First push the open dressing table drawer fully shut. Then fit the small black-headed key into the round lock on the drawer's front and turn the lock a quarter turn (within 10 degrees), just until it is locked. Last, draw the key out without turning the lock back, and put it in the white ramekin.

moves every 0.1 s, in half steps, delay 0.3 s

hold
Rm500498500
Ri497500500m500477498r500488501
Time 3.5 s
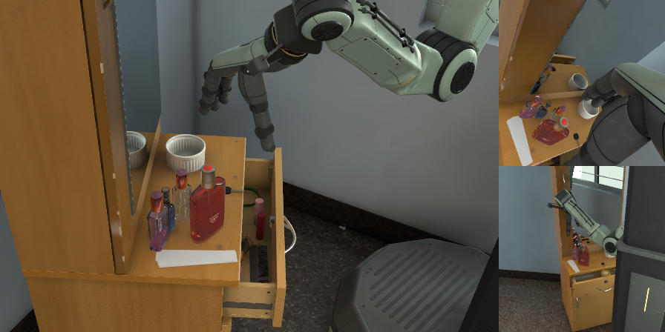C537 R501630449500600500431500572115t519487648i527625649m505626650r484626645e584615476

Ri495500500m501448482r500451492
Ri493500499m502435455r502430465
Rm502453450r503440438
Rm502480464r504472444
hold
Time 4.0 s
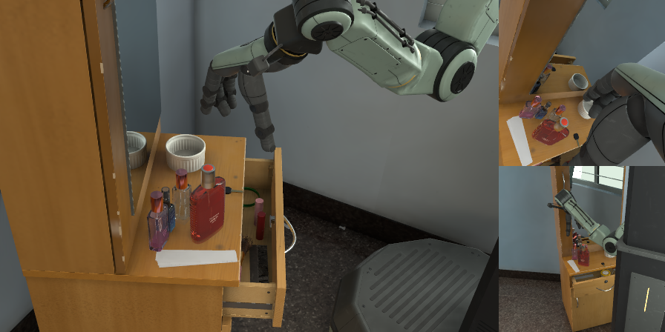C537 R501630449500600500431500572099t519487648i524624649m506586640r483592643e584615476

Rm500498492
Ri500501500m500499494
R502504501503496499500t500503501i500497500
R504510502507490494500t500507501i500494500
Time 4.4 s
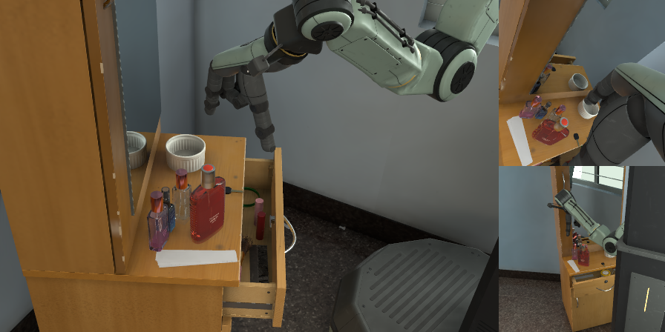C537 R501630449500600500431500572081t520487647i520621650m508553595r487549581e584615476

R507518503510482491500t500510501i500491500
R509524504514476488500t500511500i500490500
R511528505515472485500t500510500i500490500
R511528505515472485500t500510500i500489498
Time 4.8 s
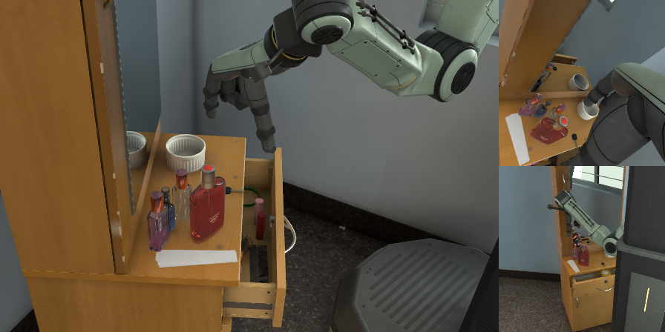C537 R502631449503600504427500568073t520492649i520616650m508552590r487549580e585615476

R513528505515472485500t500510500i500489492
R516528504515470485500t500510495i501490486
R516528504513470484500t500511488i501491483
R516528504513472484500t501510484i502491488
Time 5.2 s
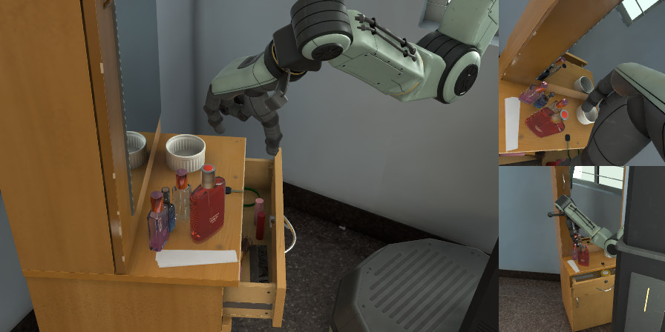C537 R505637451512598517414502551053t520505649i520601649m508552590r487549580e587616478

R516526504513472484500t501507487i501491495
R516526503513470484500t502507491i501496499
R518526503513470484500i500496500
R518528503513472484500
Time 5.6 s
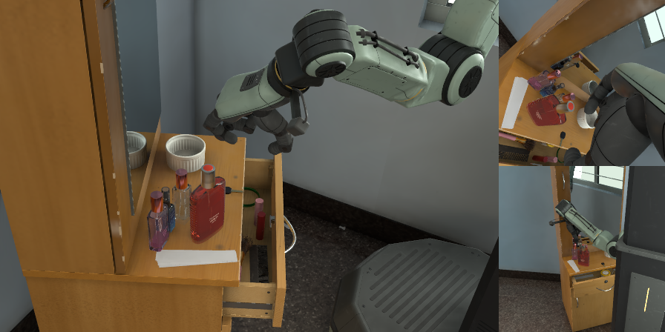C537 R508643452518593531405508531032t521519635i522588631m508552590r487549580e589618479

R518526503513472484500t500502499i500498500
R518526503513470484500i500499500
R518526503512470483500t500503500
R520526504512472483500t500501500
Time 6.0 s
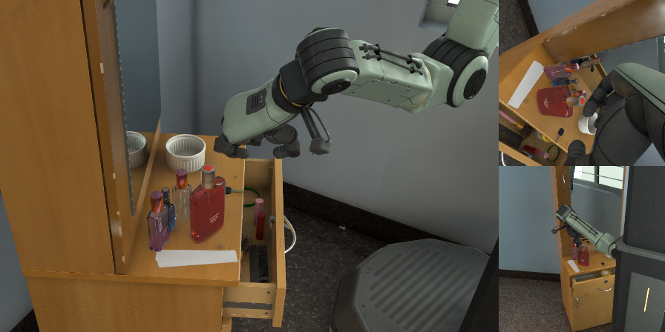C537 R512649454521587545402518510024t522525629i523583631m508552590r487549580e592620480

R518526503512472483500t501504499i501496499m500500499r500500499
R518528503512470483500t500502500i500499500m500501500r499500500
R517528505513470484500t500501500i500499500
R519526506513470484500t500501500i500502500m500500501
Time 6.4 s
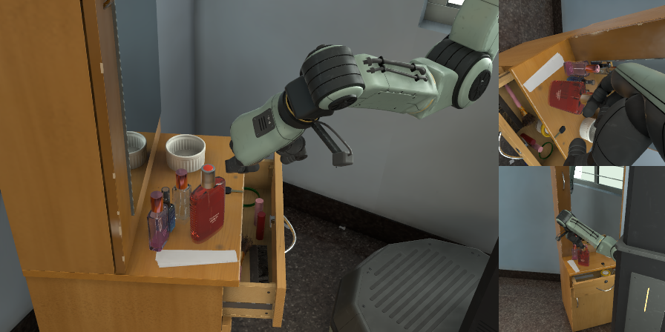C537 R516655455520579558405531491021t522527629i523582631m508552590r487549580e595621482

R517526505511470485500i500501500
R517528505509472484500t500501500r501500500
R517528507512472483500
R517528507512470483500
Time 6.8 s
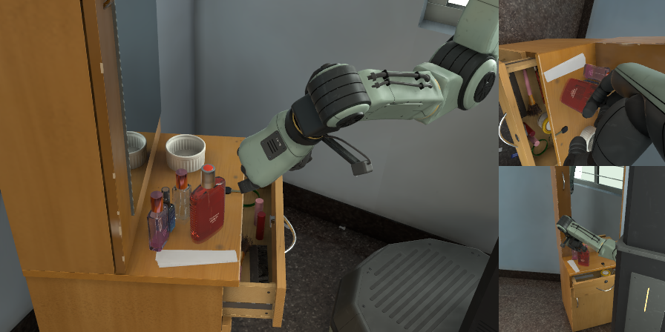C537 R520660456514570570414544473018t522530629i523582630m508553590r486549580e597623483

R515528506512470483500
R514528508512470483500
R515530511512470483500
R513530510511470485500
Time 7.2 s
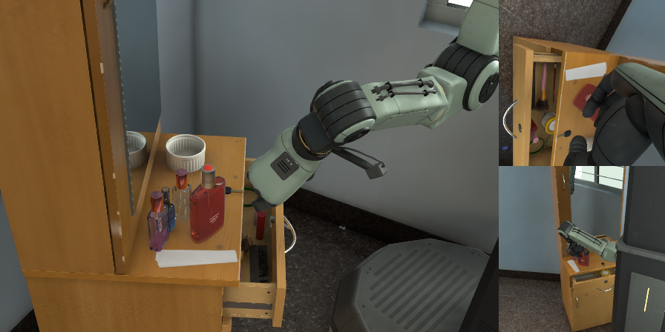C537 R523666458506562578429557460018t522530629i523582630m508552590r487549580e600624485

R514530508511470485500
R514530508512470483500
R513530510512470483500
R513530510511470485500
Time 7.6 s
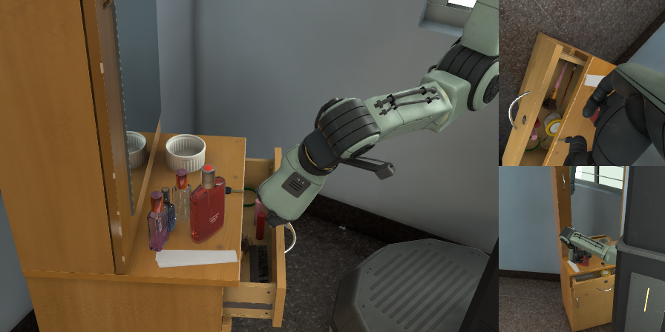C537 R526673460494555584447569451018t522530629i523582630m508552590r487549580e603625487

R513532510511470485500
R513532510512470483500
R513532510510470482500
R511532509509470484500
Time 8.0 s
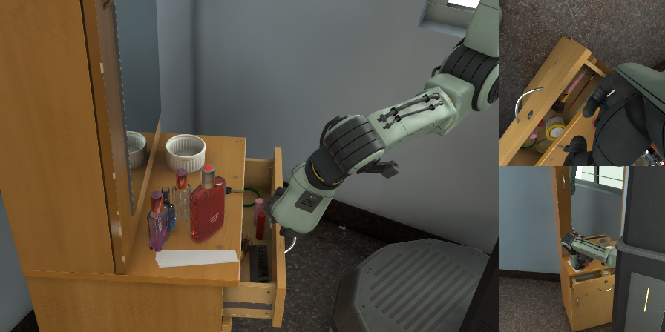C537 R528679463480548585469579448018t522530629i523582630m508552590r487549580e606627489

R511532511511470485500
R512532512512470483500
R515534511510470482500
R513532510509470484500
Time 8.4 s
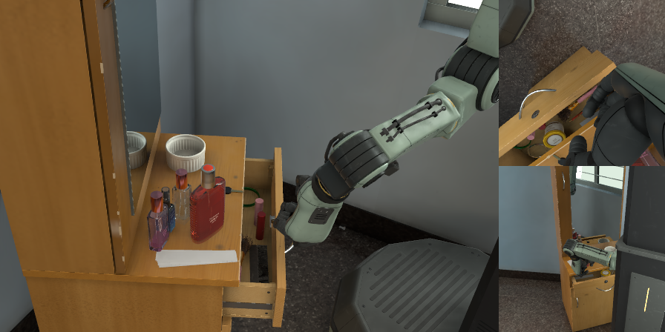C537 R530686465466545583491586450018t522530629i523582630m508552590r487549580e608628491

R513534510509470484500
R515534511510470482500
R515534511510470482500
R515536511507468483500
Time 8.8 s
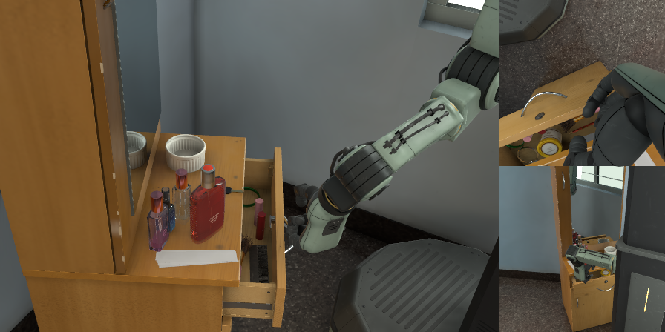C537 R532694467453543577513590458018t522530629i523582630m508552590r487549580e610628493

R513532510506472485500
R513526510505478487500
R508516506503486493500
hold
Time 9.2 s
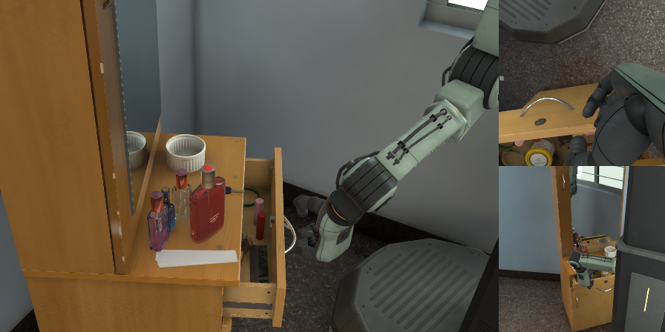C537 R535702469441545567534589470018t522530629i523582630m508552590r487549580e613629495

hold
R500500500500500500500
R500504500
R500514500e498514499
R500528500e500532500
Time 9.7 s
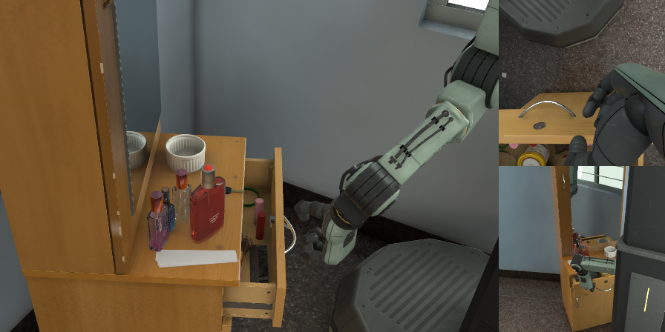C537 R536705470438546563540588475018t522530629i523582630m508552590r487549580e614630497

R500540500e498542499
R500550500e497540497
R500546500e497538497
R500540500e498538499
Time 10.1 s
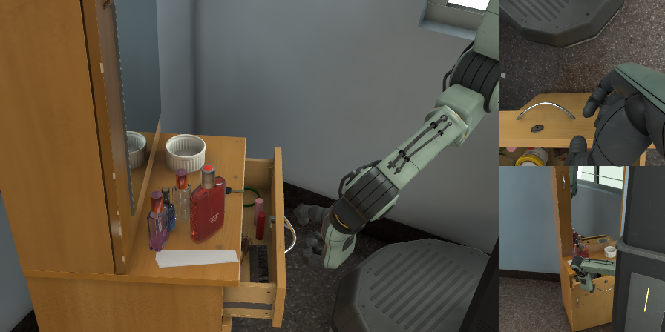C537 R537708470438546563540588475018t522530629i523582630m508552590r487549580e614633497

R500536500e500540500
R500540500e500540500
R500540500e500540500
R500538500e500540500
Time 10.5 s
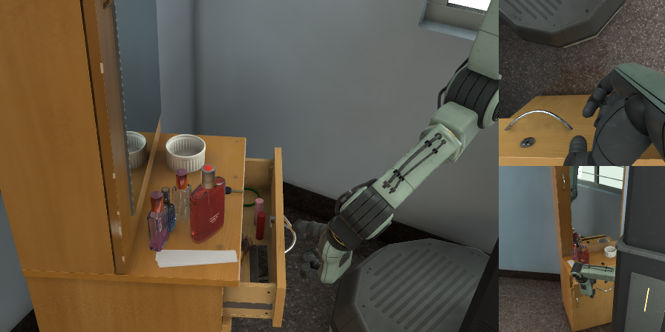C537 R536718469438546563540588475018t522530629i523582630m508552590r487549580e614641496

R500538500e500540500
R500538500e500540500
R500534500e500540500
R500524500e503538503
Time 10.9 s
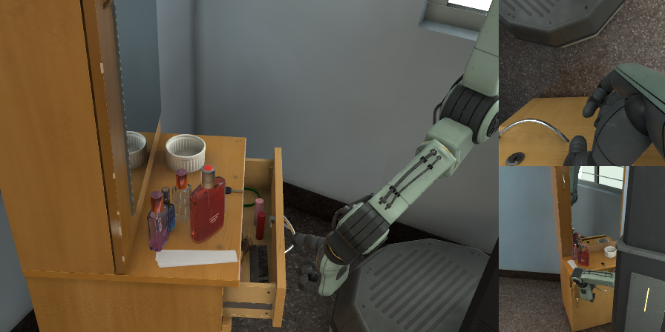C537 R536727469438546563540588475018t522530629i523582630m508552590r487549580e614650496

Re501522503
hold
hold
hold
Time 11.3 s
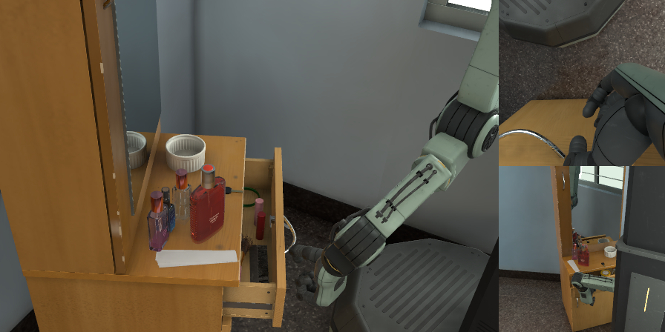C537 R536734469438546563540588475018t522530629i523582630m508552590r487549580e614659496

hold
R483502499
R463502500
R450502500
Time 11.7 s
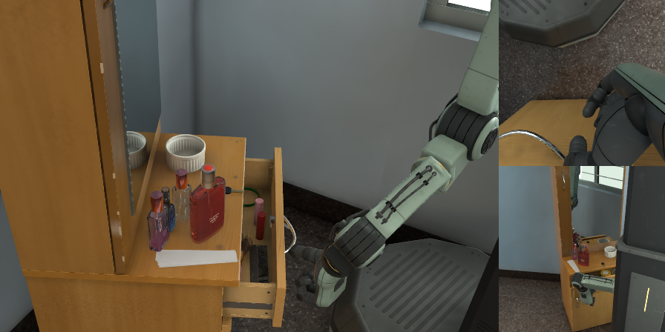C537 R536735469438546563540588475018t522530629i523582630m508552590r487549580e614660497

R445502501
R439504500
R439504500t498500500
R445502501
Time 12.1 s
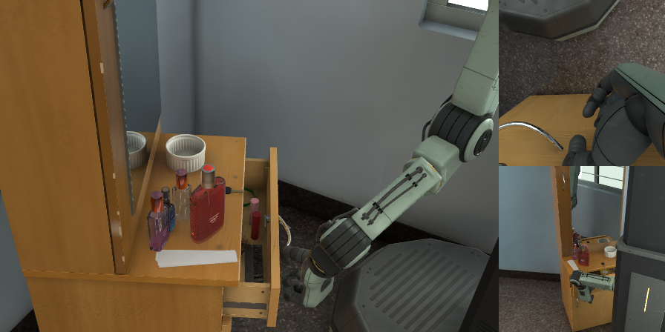C537 R528735469438546563540588476017t524530629i523582630m508552590r487549580e610659494

R456502501t497500500
R465502500
R470502500t497500500
R477500499
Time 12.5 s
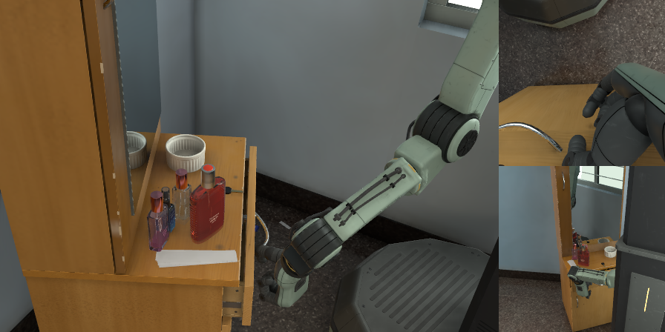C537 R518736469438545564540589476018t524530629i523582630m508552590r487549580e601655488

R483500499501500498500t497500500
hold
hold
hold
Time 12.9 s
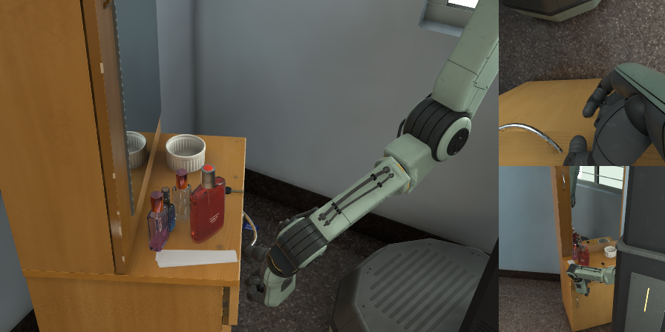C537 R511736470438546563540588475018t523530629i523582630m508552590r487549580e595653486

R498500499
R496500498
R494500499
hold
R496502500
hold
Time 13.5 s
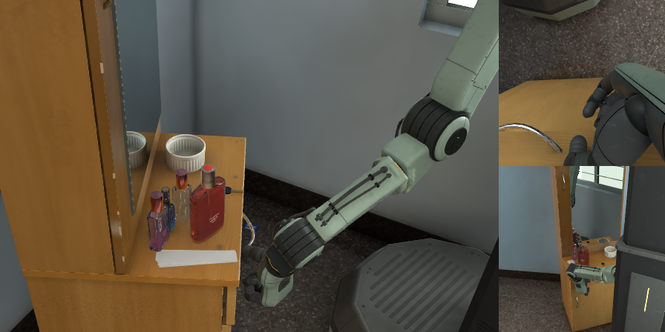C537 R510736469438545564540589476017t522531629i523582630m508552590r487549580e594652485

R496500500
R496500500
R496500500
R496500498
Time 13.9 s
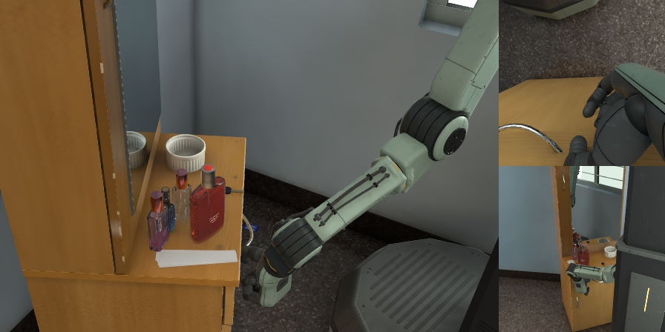C537 R509736470438545564539589476018t522530629i523582630m508552590r487549580e593652485

R496500500
R494500499
hold
R494500499t498500501
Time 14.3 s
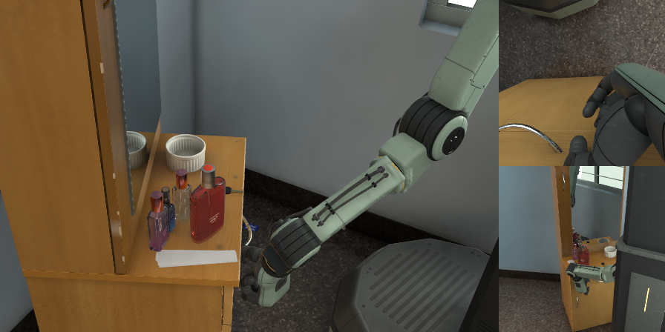C537 R508736470438545564540589476018t522530629i523582630m508552590r487549580e592652484

hold
R494500499
R491502501t497499500
hold
R500500500500500500500
R500500500499500497500t496499500
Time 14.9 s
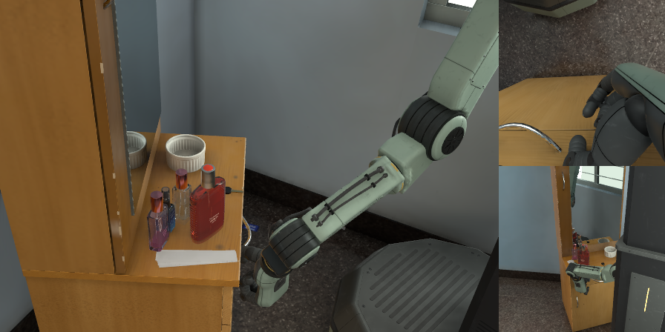C537 R508736469437545564539589476017t523531629i523582630m508552590r487549580e592651484

hold
R497500501t497499499
hold
Rt498499500
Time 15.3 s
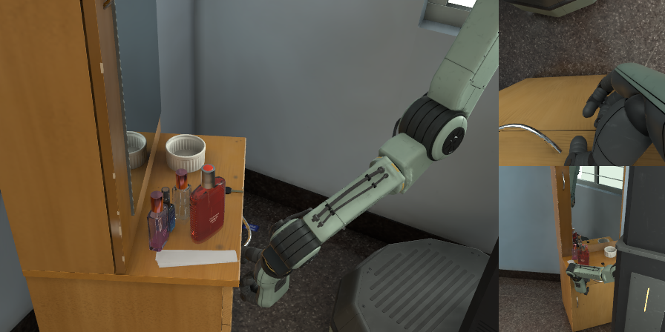C537 R508736469437545564539589475017t522531629i523582630m508552590r487549580e592651484

R500500500500500496500
R516498504496504494500
R531494509491510492500
R534490517485516489500t501500500
R523486523479520489500t502500500
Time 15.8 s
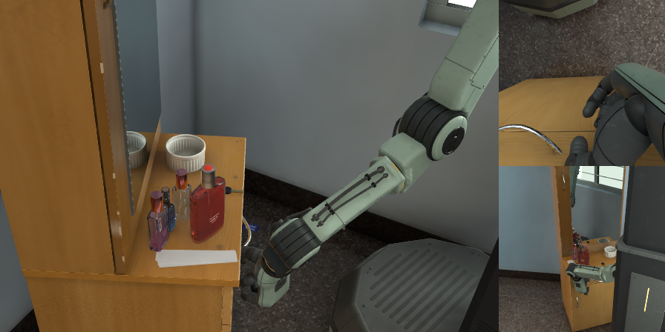C537 R508736469438546564540588475018t521530629i523582630m508552590r487549580e592651484

R514484523476522485500
R508482523474522485500
R504480521474520485500
R504476521472518484500
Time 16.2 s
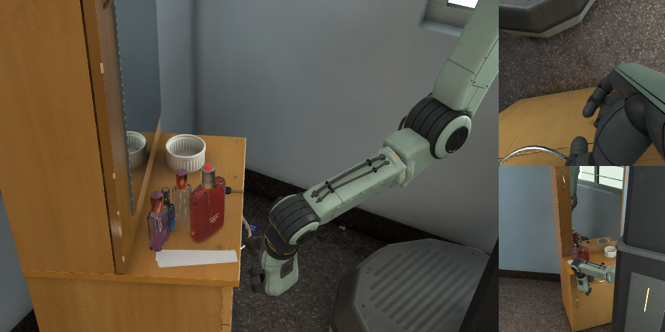C537 R515734473450559563542580458018t521530629i523582630m508552590r487549580e597655490

R505472519472516484500
R505472519472514484500
R507470520470512483500
R508468521470510483500
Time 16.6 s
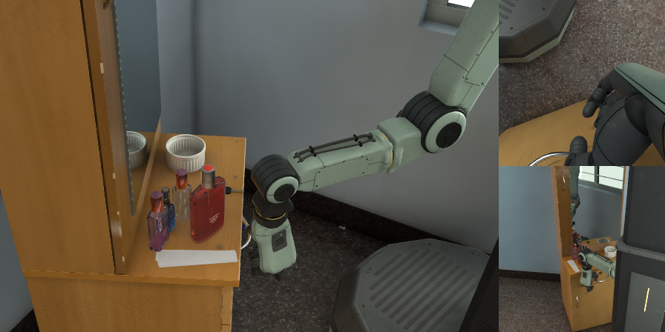C537 R517730477467577554544564436018t522530629i523582630m508552590r487549580e596656496

R508464523470510483500
R506462522470508483500
R502458525470510483500
R496454529470512483500
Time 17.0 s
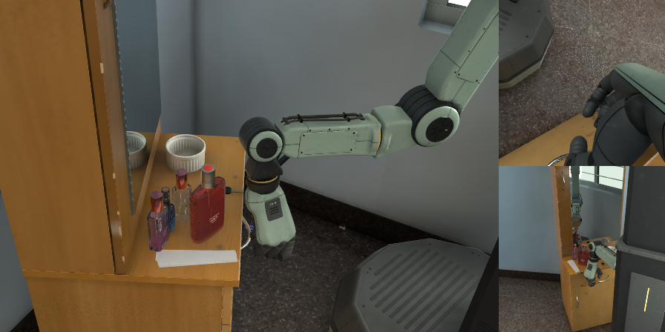C537 R519723481481591537544541420018t522530629i523582630m508552590r487549580e595656502

R484452532472516484500
R472452536478522484500
R461454540485528485500
R453456539488532486500
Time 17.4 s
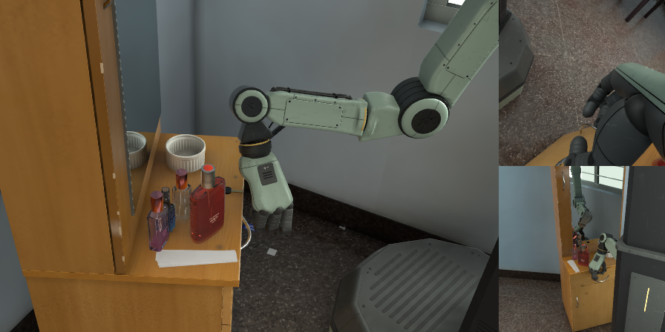C537 R520713486495599515541516410018t522530629i523582630m508552590r487549580e592655508

R449462537493534486500
R448468536497532488500
R448474536498532488500
R450482535500532489500
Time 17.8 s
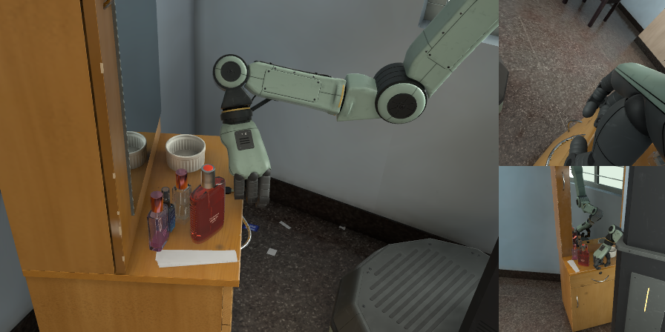C537 R512704492506600504524502403018t522530629i523582630m508552590r487549580e582651514

R463498526501526492500
R476512516502516494500
R491510507501508498500
R497502503
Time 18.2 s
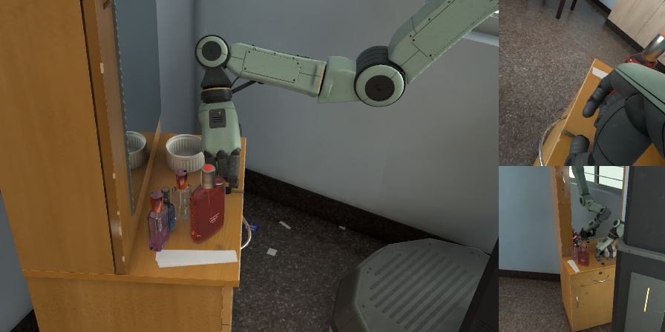C537 R500699501517599499496499400018t522530629i523582630m508552590r487549580e572645519

hold
hold
R499504497
R497510492500498500500
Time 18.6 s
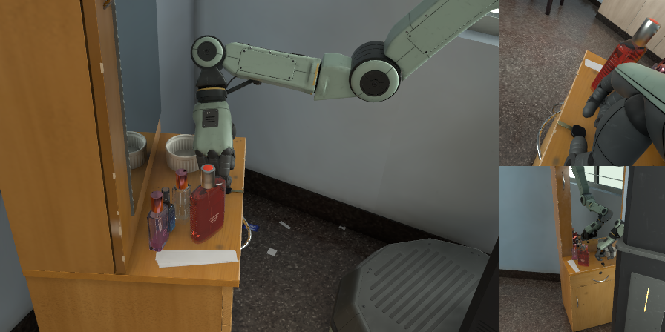C537 R498700502519598498491500400018t522530629i523582630m508552590r487549580e570643521

R496516490
R495520487502498501500
R495522487501498503500
R497522488
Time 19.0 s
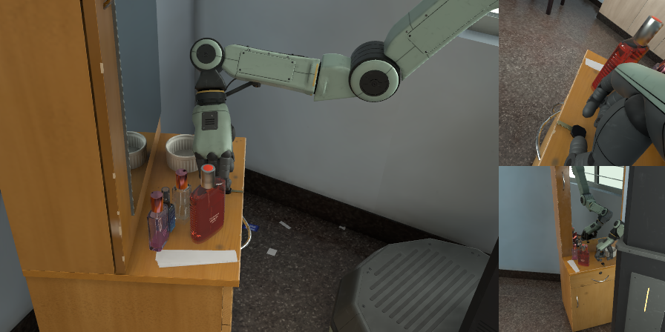C537 R498702501519598498492500400018t522530629i523582630m508552590r487549580e569643520

R499518493499498502500
R497514497
hold
R500502500502500501500
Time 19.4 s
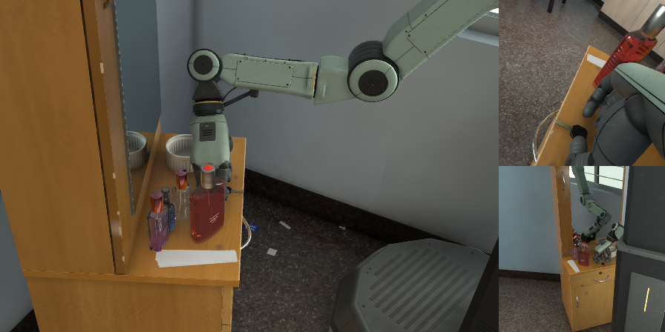C537 R497707499518598499493500400018t522530629i523582630m508552590r487549580e568642519

hold
hold
hold
R500502500
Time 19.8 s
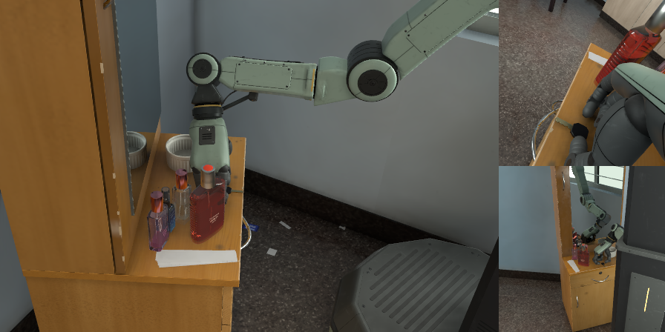C537 R497708498517598499494501400018t522530629i523582630m508552590r487549580e568642519

R500504500
R500504500
R500504500
R500506500
R500508500
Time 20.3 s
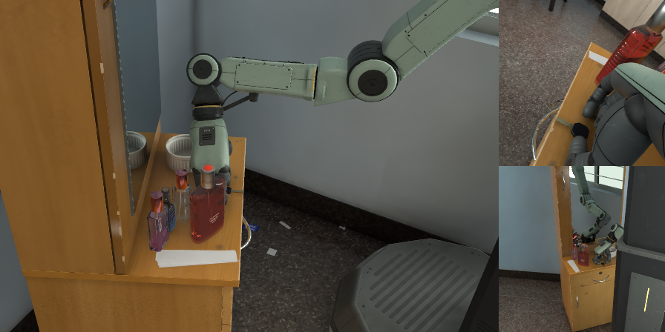C537 R497709498517598499493501400018t522530629i523582630m508552590r487549580e568642519

R500500500
Rt500501501
hold
hold
